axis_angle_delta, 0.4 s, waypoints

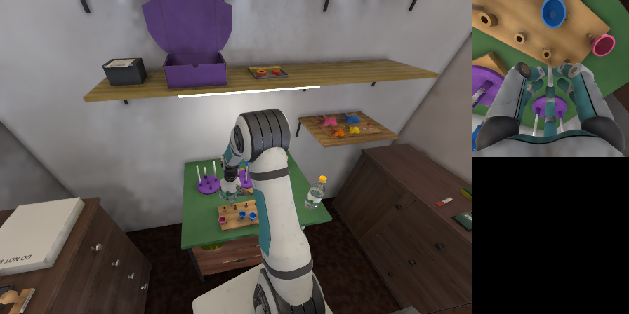R 546 -61 901, 0 0 -100, 59 81 0, 25, tips 0 -20 147, 19 -6 146, 12 17 147, -12 16 147, -20 -7 147. Base. Camera 20 151 1669, 69 -31 -66, -42 -91 0

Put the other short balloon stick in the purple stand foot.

position: 0.0 0.0 -0.1; gripper: 1.4; thumb: 0.0 0.6 0.0; index: -0.4 0.2 0.0; middle: -0.3 -0.4 0.0; ring: 0.3 -0.4 0.0; little: 0.6 0.2 -0.1
